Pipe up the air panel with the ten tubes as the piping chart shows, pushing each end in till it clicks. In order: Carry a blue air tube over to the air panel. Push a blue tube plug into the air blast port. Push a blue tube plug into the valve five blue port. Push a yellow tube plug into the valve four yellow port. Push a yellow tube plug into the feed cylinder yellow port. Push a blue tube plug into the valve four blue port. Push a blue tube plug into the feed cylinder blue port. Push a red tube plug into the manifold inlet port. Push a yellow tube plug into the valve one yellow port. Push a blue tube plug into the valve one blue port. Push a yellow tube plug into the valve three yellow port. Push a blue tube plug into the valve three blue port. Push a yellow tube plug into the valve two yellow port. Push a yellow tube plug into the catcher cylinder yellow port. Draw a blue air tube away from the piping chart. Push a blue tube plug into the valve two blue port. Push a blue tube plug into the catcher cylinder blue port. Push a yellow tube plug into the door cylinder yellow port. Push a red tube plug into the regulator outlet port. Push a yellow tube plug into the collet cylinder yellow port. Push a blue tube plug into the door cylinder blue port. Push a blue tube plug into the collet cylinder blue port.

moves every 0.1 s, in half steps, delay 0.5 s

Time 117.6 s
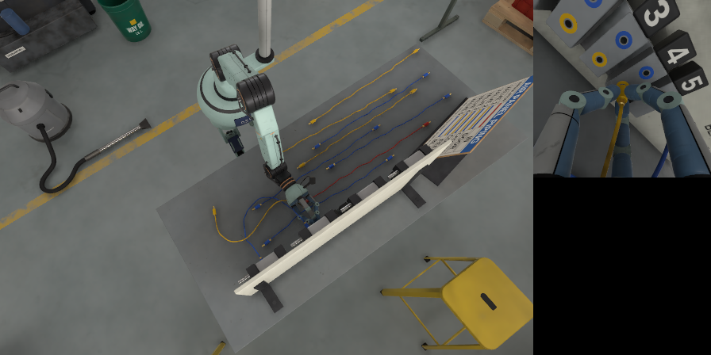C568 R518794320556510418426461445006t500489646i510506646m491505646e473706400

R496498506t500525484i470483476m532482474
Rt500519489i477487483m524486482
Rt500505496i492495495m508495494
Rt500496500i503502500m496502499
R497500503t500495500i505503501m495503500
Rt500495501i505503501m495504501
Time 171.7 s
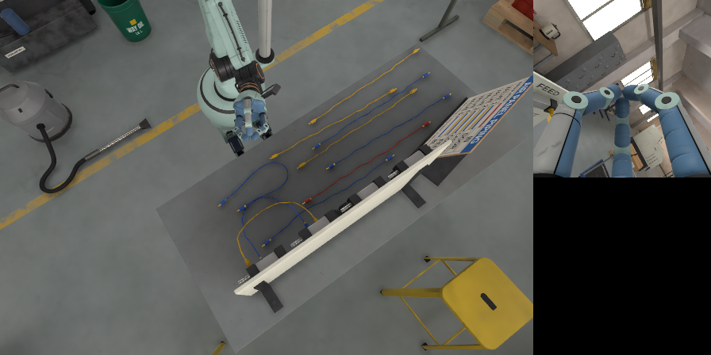C568 R472682352505474404412452508004t500490646i508505646m491505646e437660483

R497518499506504500500t500488500i511506500m489506500
R493536498513508500500i510506500
R491558499520512502500
R493574498524514502500
R493582498530516500500
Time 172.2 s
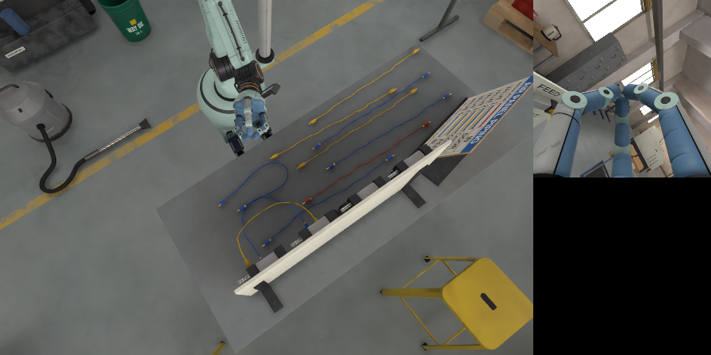C568 R472682352506474404412453507005t500489646i509505647m491505647e437660483

R493582498531518498500
R493578498531520498500
R492574496531520498500
R492576496532520495500
R493576498532522493500
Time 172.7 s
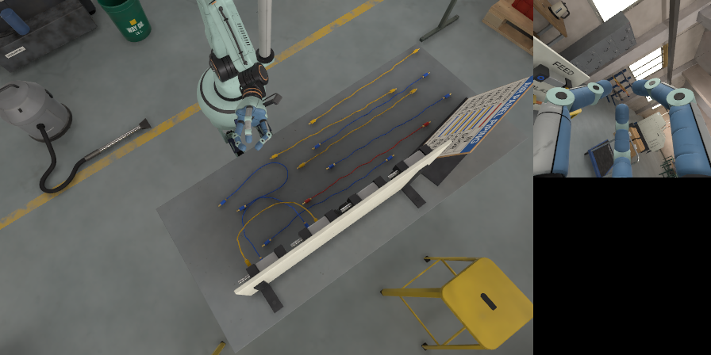C568 R470697351497489401413451508029t500478646i519511647m480511647e437660480

R493576498530522494500
R492578496527522493500
R492580496527524493500
R492586496526526491500
R492590494522526490500
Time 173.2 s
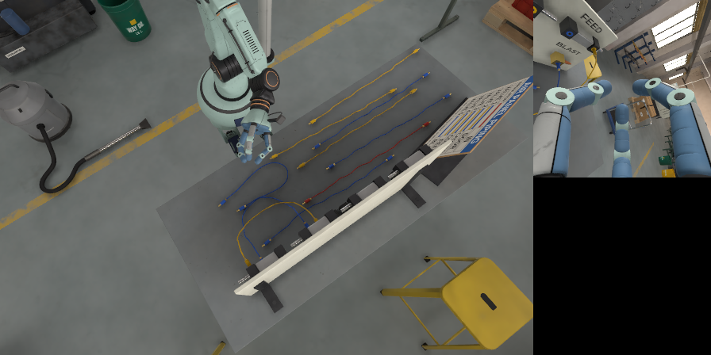C568 R467719351480518404413452509029t500477646i520511647m480511647e440659472

R490596495520528491500
R490600497516528492500
R490602495512528492500
R490602495510526492500
R490602495509526495500
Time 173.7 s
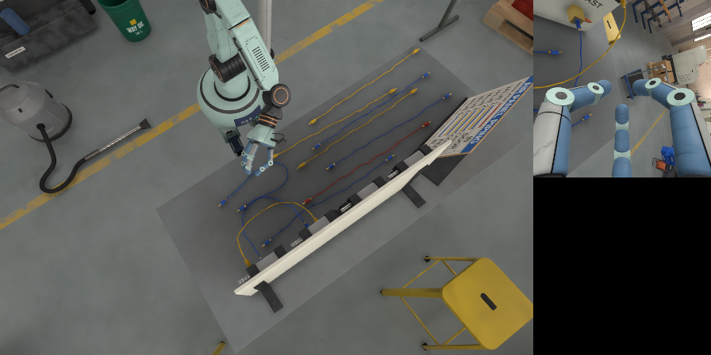C568 R465742350462543418412455517029t500477646i520511647m480511647e448661459

R490604495505524496500
R490602495503522497500
R489594493503518497500
R488582491501514497500
R487564492500508500500
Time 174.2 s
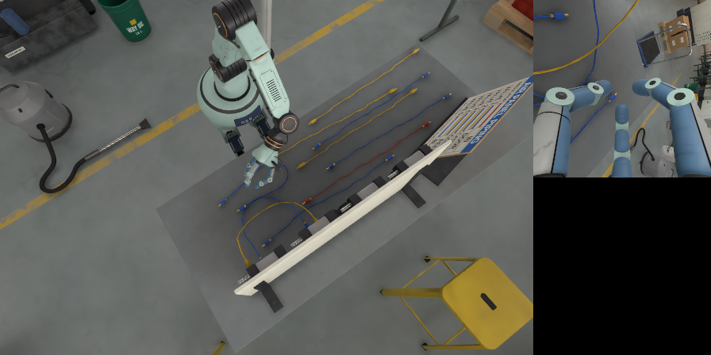C568 R462770350447556436415459534029t500477646i520511647m480511647e462669440

R489544493500504500500
R494522496
hold
hold
R499500498t500501500i498499500m502499500
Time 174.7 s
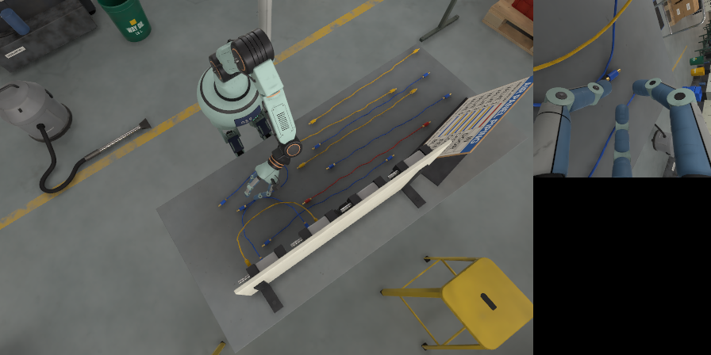C568 R459795348438558448422459548029t500477646i520511647m480511647e473684421

R490502491t500511500i490494500m510494500
R479506482t500503499i495497498m505497498
R469512473t500503500i496498499m504498499
R466518470t500501500i498499499m502499499
R470524475t500505499i494497498m506497498
R478528480t500504500i497498500m503498500
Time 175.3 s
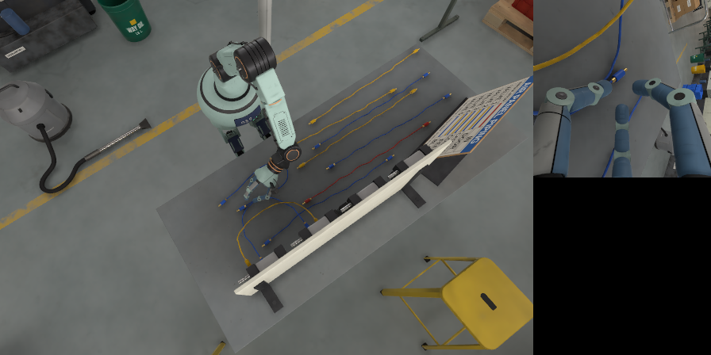C568 R457799347437558448422459548028t500478646i519511647m481511647e474688417

R488526489t500501500i500499500m501500500
R494520496t500503499i497498499m503498499
R497512499t500501500i500500501m500499500
R496504499t500503499i496498498m504497498
R481502500t500506497i493496496m508494495
